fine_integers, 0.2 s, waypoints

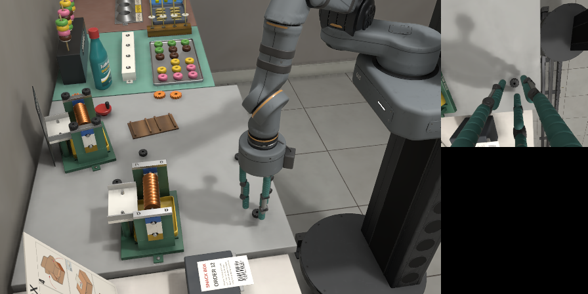R 446 162 38, 0 0 -100, -80 -60 0, 42. Base. Camera 649 866 821, -12 -76 -64, -99 16 0
44578,16182,3835,-28111,14024,9,4169,0,0,0

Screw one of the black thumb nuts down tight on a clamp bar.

44578,16182,2035,-28091,14002,-9,4169,0,3,0
